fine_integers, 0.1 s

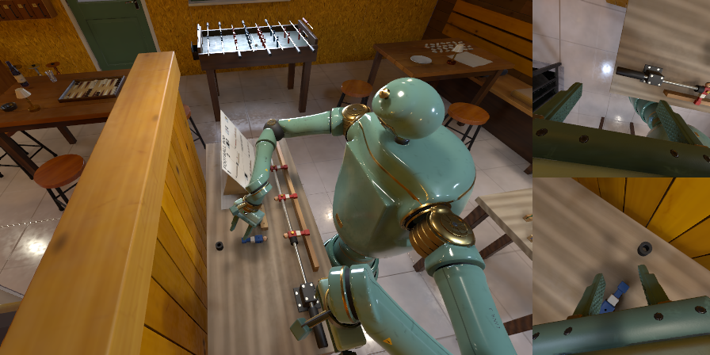R 534 -24 115, 42 26 -87, 71 -69 14, 50. L 359 359 334, 0 0 -100, 0 -100 0, 110. Base. Camera 506 452 926, -11 -67 -74, -99 17 -1
53393,-2363,11463,-27178,-12166,-7807,4965,35880,35929,33354,31409,11,-3,11000,0,0,0

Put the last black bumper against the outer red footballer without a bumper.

59012,-2917,11208,-26997,-8851,-9623,4965,35869,35909,33352,31414,12,-5,11000,6,11,-1
